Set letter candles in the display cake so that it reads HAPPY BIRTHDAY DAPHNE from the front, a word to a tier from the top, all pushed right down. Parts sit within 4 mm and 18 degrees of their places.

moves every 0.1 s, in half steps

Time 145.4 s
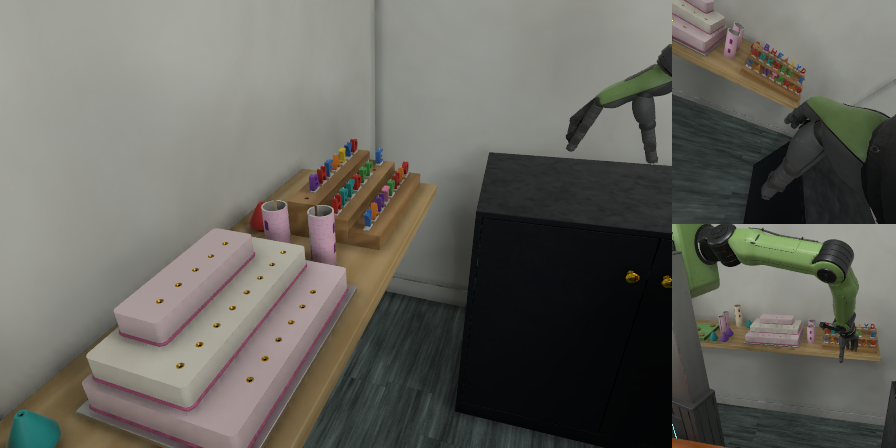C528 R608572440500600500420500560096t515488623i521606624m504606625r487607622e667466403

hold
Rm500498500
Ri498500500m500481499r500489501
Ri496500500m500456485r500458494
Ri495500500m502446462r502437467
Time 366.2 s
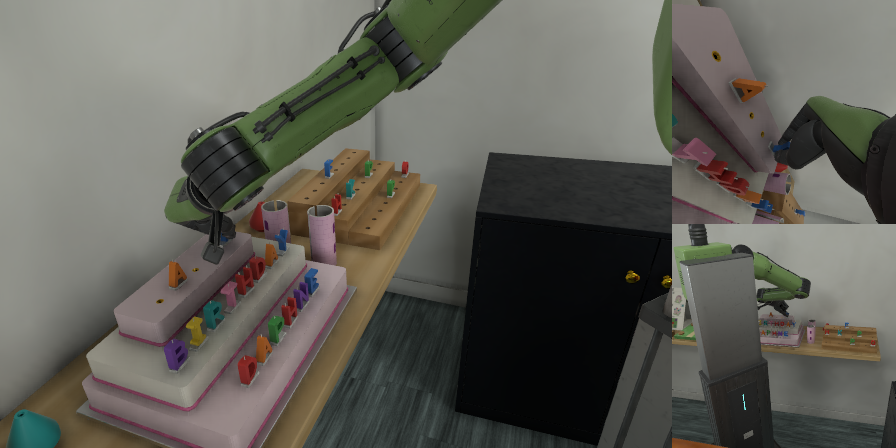C528 R454583401520576561407496536002t514534624i516558626m506544565r490541558e519524411

Rt500496500i499504499
R500492500502500501500t501493500i499509499m500499503r500499503
R501474498505502503500t501496500i500507499m500500505r500499505
R496456502510502502500t501499500i500504500r500499506
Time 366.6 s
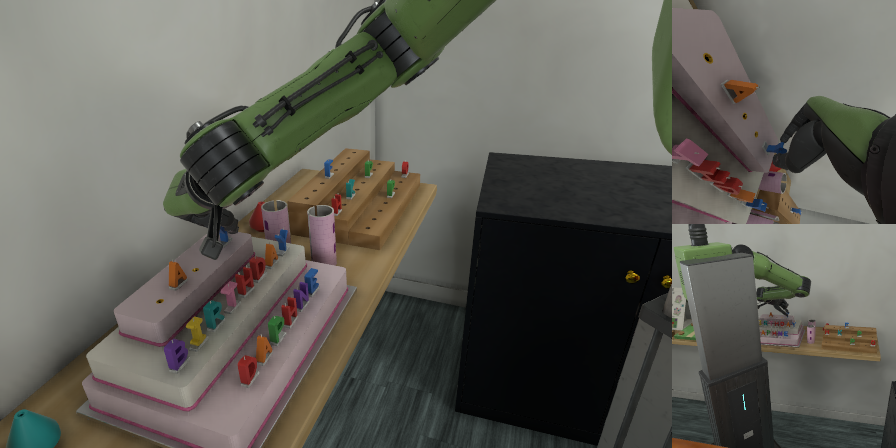C528 R454579401520575563407494536011t515528624i515565625m506543569r490540562e519522412

R469458520518488495500m500501504
R440474541522468486500m500500502r500500503
R425512558520448475500i500499500m500500502
R426548568516434470500m500500502
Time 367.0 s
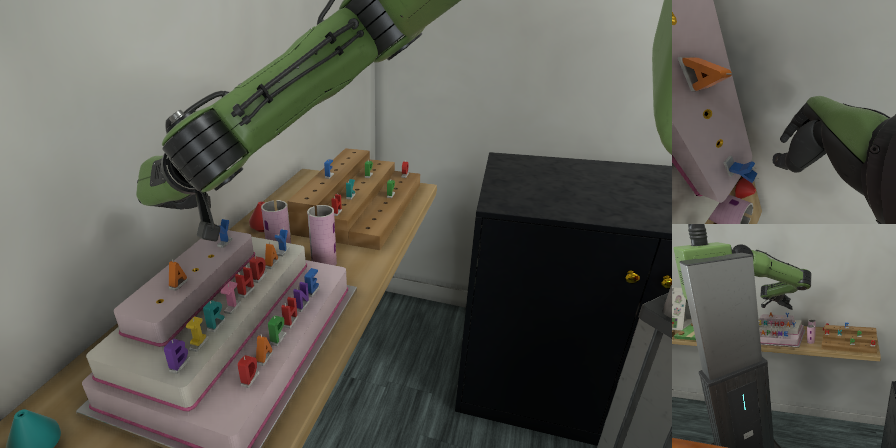C528 R443575409511564576401500514011t515529624i515566626m506543572r490540566e513515414

R440564568509430470500m500500502
R460568565503430471500
R488566562496434471500m500500501
R511564561488442472500
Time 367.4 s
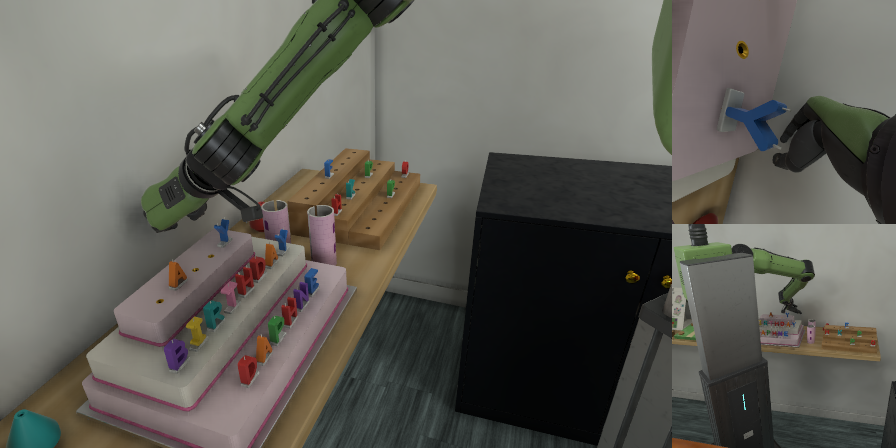C528 R433591425482562576412524460010t515529624i516565626m506543574r490540566e512504417

R525558569474462477500
R533544579461484485500
R535524578456500489500
R536504574457508492500
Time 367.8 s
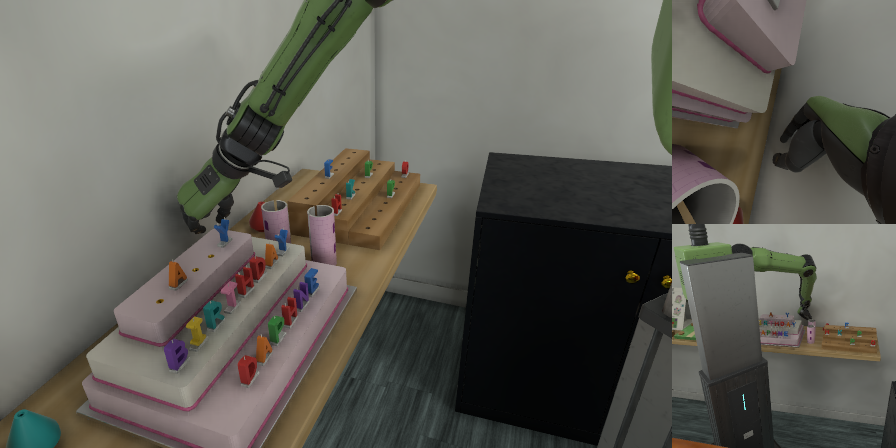C528 R438600439482580558419522445010t515529624i516565626m506543574r490540566e511499419

R537488570459514493500
R539476566461518492500
R542464569463522494500
R546454571465526495500
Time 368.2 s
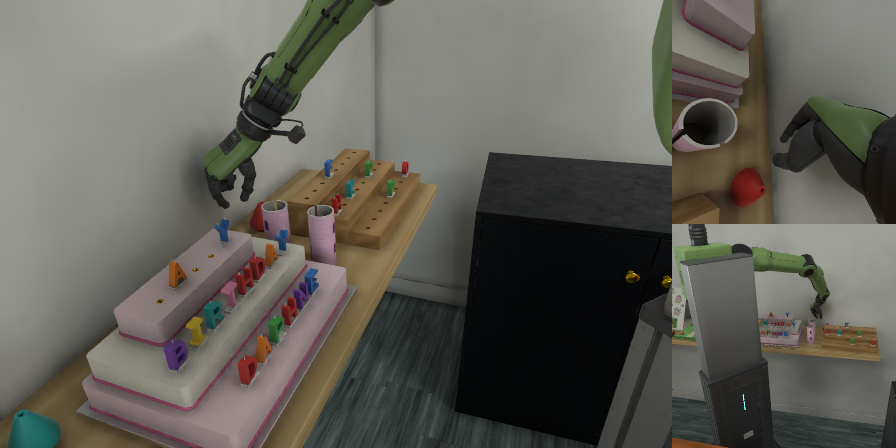C528 R447595454492594533413510451010t515529624i516565626m506543574r490540566e512498419

R553446574466530496500
R557440569470530498500
R550446557476526500500
R539460539484520501500
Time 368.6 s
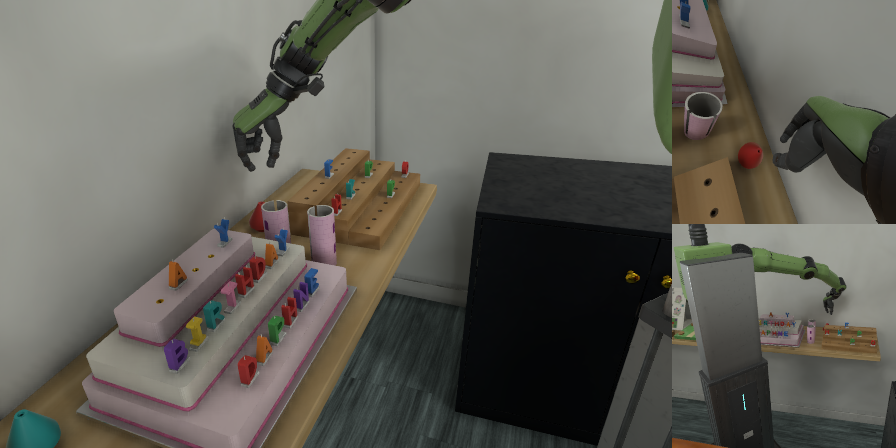C528 R460582469499599511404502471010t515529624i516565626m506543574r490540566e515500419

R521478519492512501500
hold
hold
hold
hold
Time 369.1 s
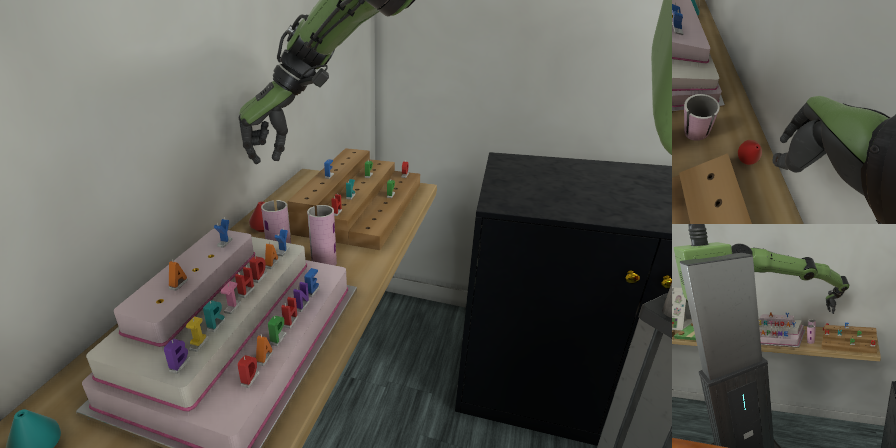C528 R461581471499600508403501474010t515529624i516565626m506543574r490540566e515501419

hold
B500500495
B500500482
R502500501 B500500464
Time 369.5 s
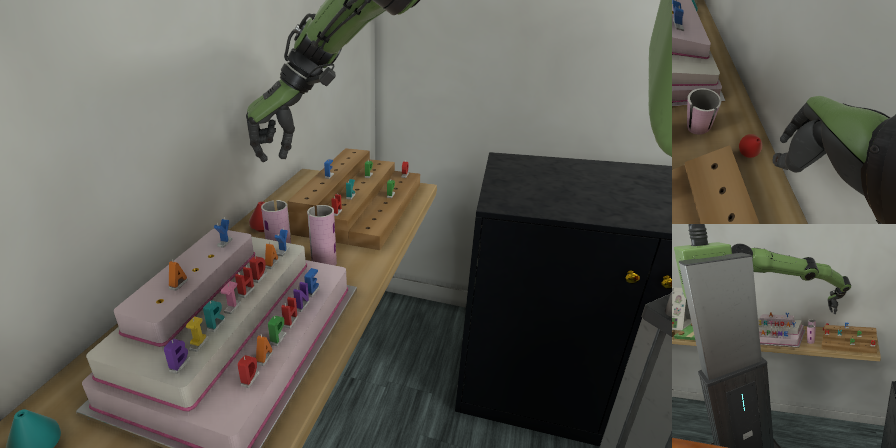C528 R467581475499600509403501478010t515529624i516565626m506543574r490540566e517501421

R506500502 B500500449
R506500502500500500500 B500500440
R504500501 B500500439
B500500445
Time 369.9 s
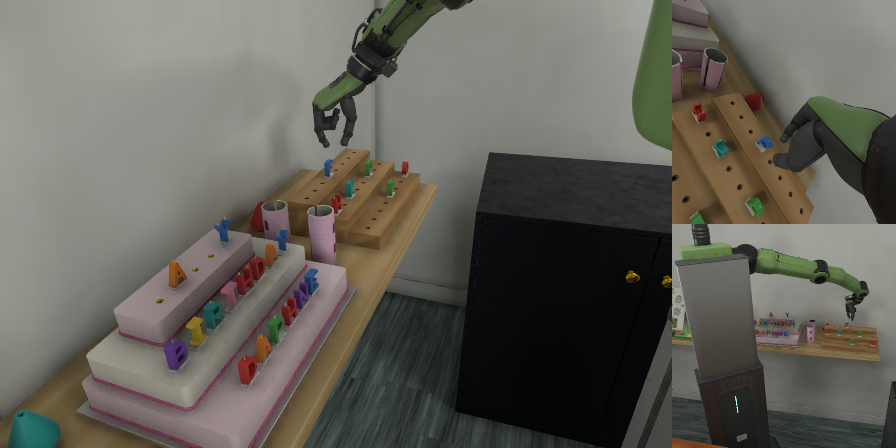C528 R498581491501600509400501495010t515529624i516565626m506543574r490540566e537501429

R498498499 B500500457
R497498498 B500500474
hold
R494500498
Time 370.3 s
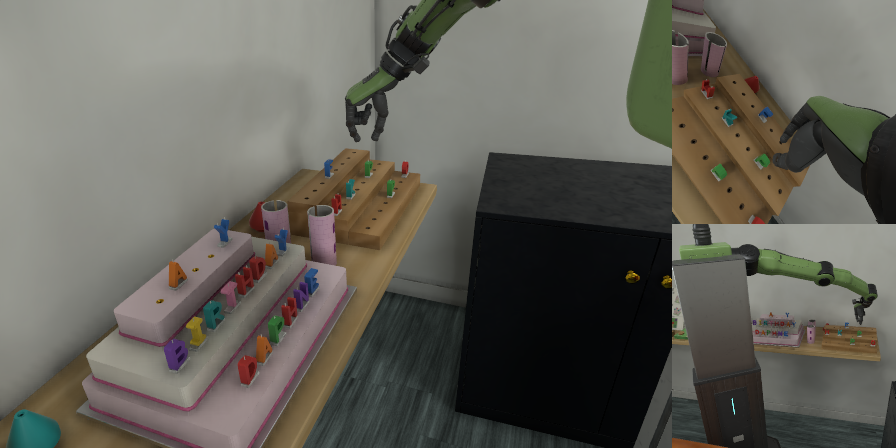C528 R510581496501600509400501502010t515529624i516565626m506543574r490540566e548501431

hold
hold
hold
R503516500501506498500
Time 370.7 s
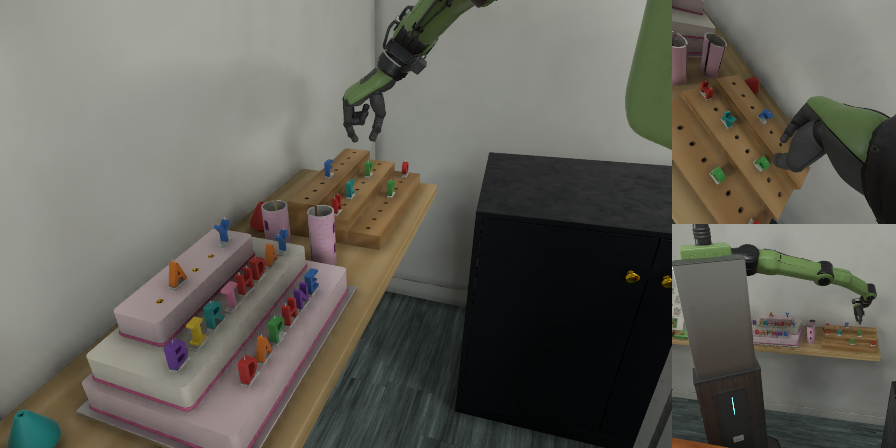C528 R509581496502600509400501502010t515529624i516565626m506543574r490540566e547501431

R503532500503514500500
R506546499504522498500
R507554500505528496500
R506554499507530497500
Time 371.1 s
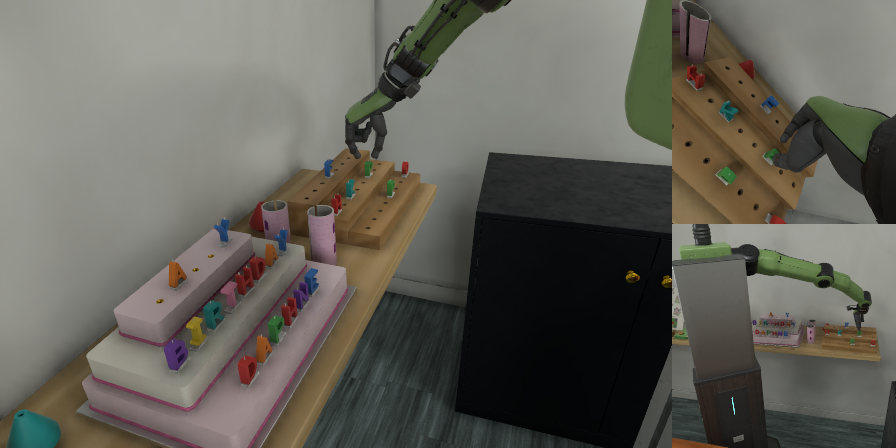C528 R510590496505599511402503517010t515529624i516565626m506543574r490540566e550503431

R503546500507530500500
R498536499507524500500
R498526499506516502500
R498514499504508501500
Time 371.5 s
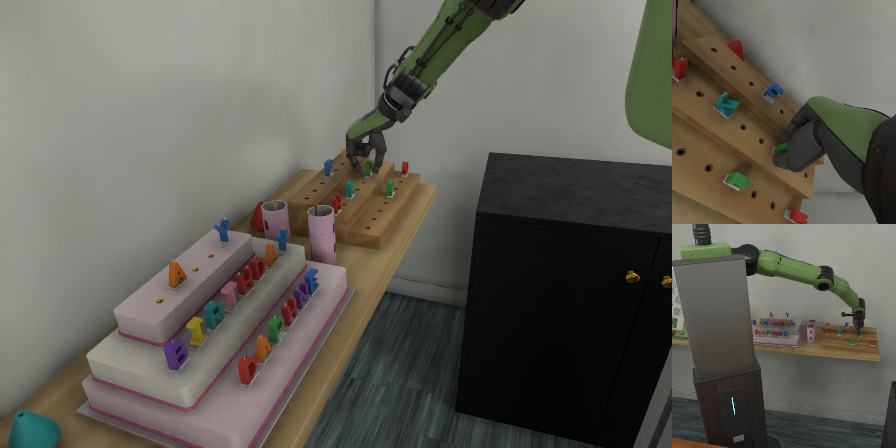C528 R511599496507599515406501535010t515529624i516565626m506543574r490540566e552505430

R500504500
R500500500
hold
Rt500504500i500495500
Rt500505500i500494500
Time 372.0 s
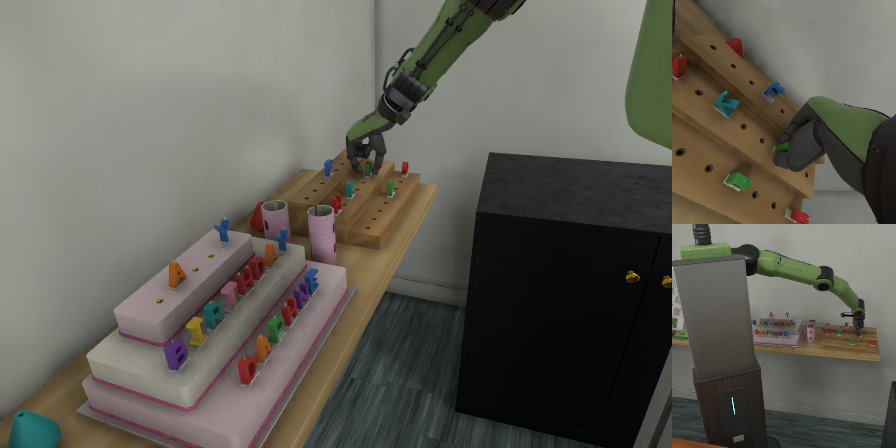C528 R511599496507599515407501536007t515531624i516563626m506543574r490540566e552506430

Ri500494500
Rt500504500i501494500
Rt500504500i501494500
Rt500504500i501493500
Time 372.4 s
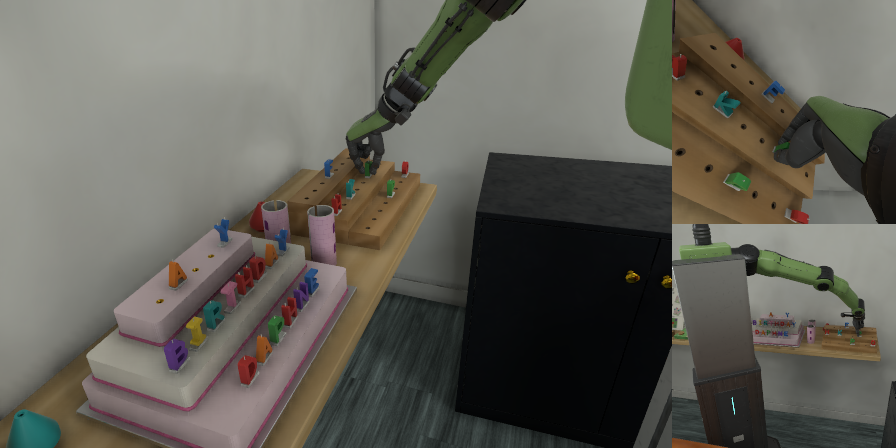C528 R511599496507599515407501536001t515535625i516557627m506543574r490540566e552506430

Rt500503499i500495498
Rt500507497i501492496m500500497r500500498
Ri501493497r500500497
Rt501510498i501492498m500500497r500500497
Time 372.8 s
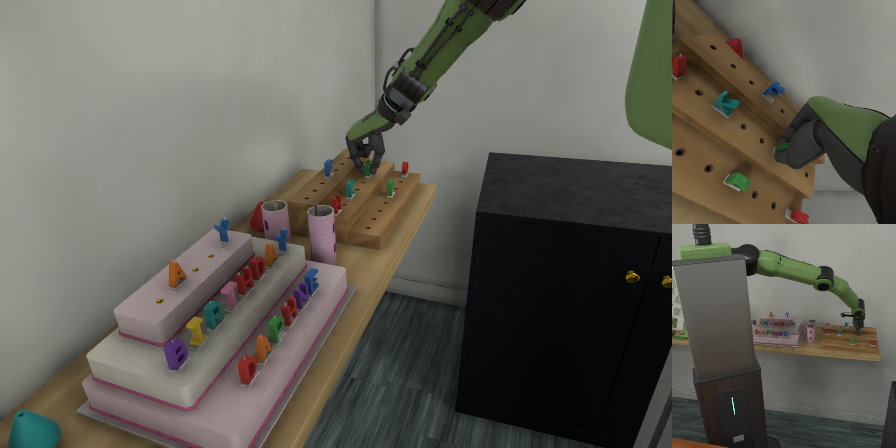C528 R511599496507599515407501536000t515535624i516555625m506544572r490540564e552506430

Rt501509498m500500497r500500497
Rm500500497r500500497
hold
R500498500i502491497m500500497r500501497
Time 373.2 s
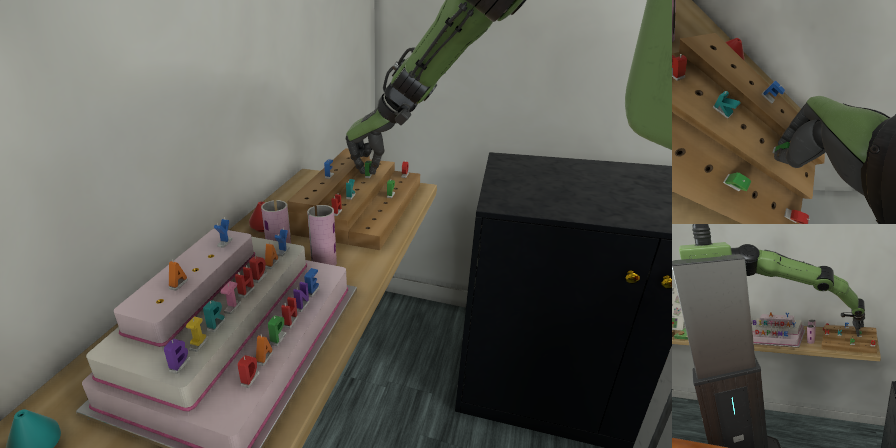C528 R511599496507599515407501536000t515536624i516556626m506544569r490540560e552506430

R500490500e500490500
R500472500e500474500
R500456497i501491497m500501498r500501499e500460500
R500450497e499452502
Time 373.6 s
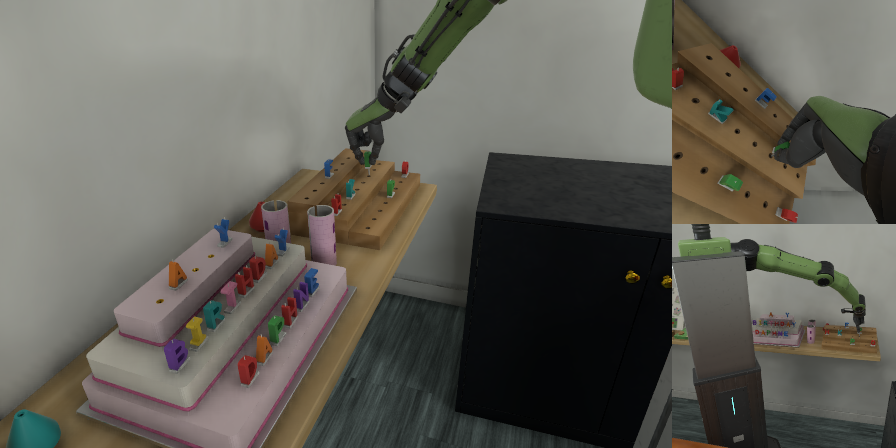C528 R511594496507599515407501535000t515536624i517556626m506544566r490542558e552500430

R500452497e500454500
R501460498e501460498
R501476498e503474500
hold
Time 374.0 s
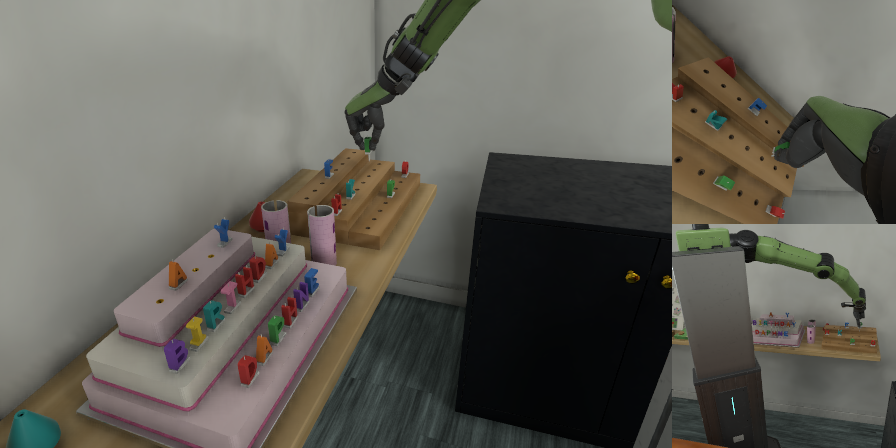C528 R511585496507599515407501536000t515535625i516556626m506545565r490542558e552492430

hold
Rt502508498
hold
hold
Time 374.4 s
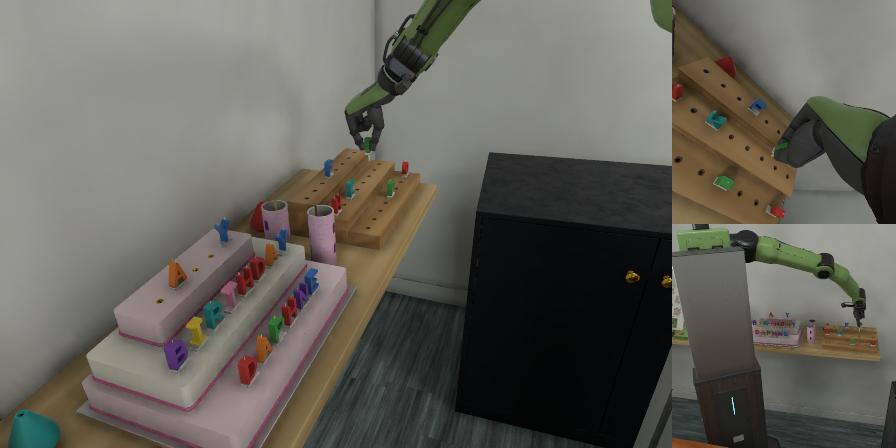C528 R511586496507599515407501536000t515535625i516556626m506545565r490542558e552492430

R494508491509492491500
R488518479520484482500
R480524466529476472500
R472524453540470467500
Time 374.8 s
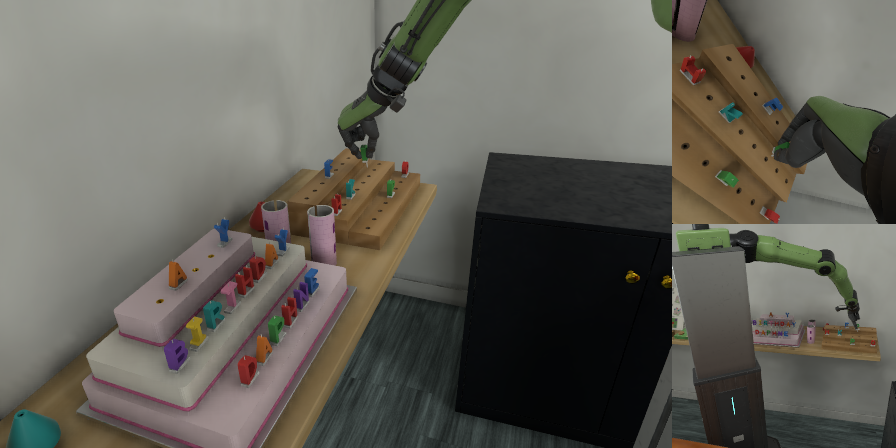C528 R508589491519592534403511523000t515535625i516556626m506545565r490542558e551488431

R459516437546468466500
R449502423546468469500
R434490412538472480500
R418482408526480494500
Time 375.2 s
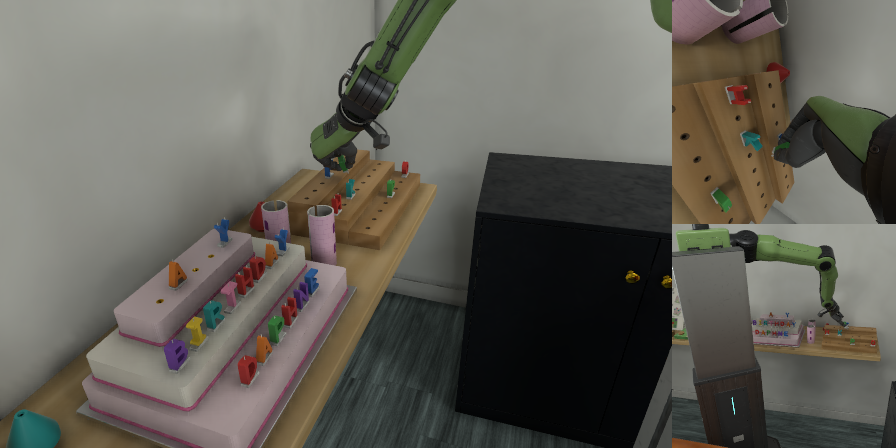C528 R495589475522573565403523507000t515535625i516556626m506545565r490542558e547485432

R413480408515490506500
R414480410505500513500
R415474409499506519500
R415468409496510519500
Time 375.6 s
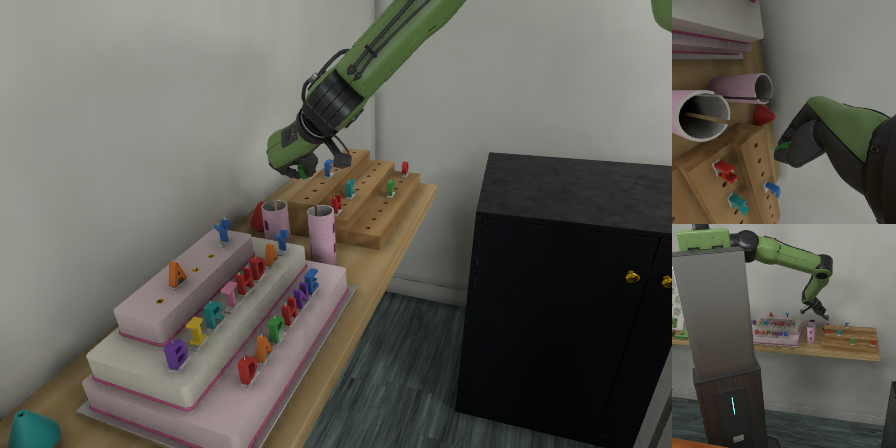C528 R479585457516572568401514508000t515535625i516556626m506545565r490542558e548494430

R419466407492512521500
R424464403487514522500
R429464399482516522500
R436466396481516521500
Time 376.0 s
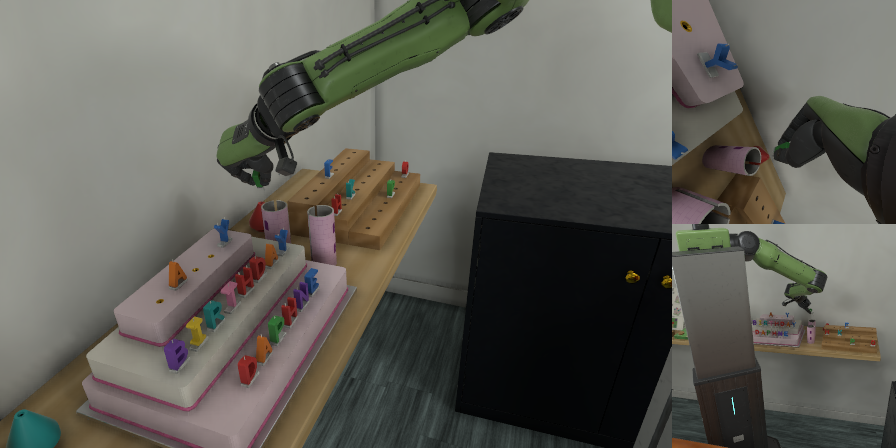C528 R461577432510581558402498519000t515535625i516556626m506545565r490542558e547509423

R443468394477514518500
R448470390473514518500
R455472386470516515500
R463474386470516511500
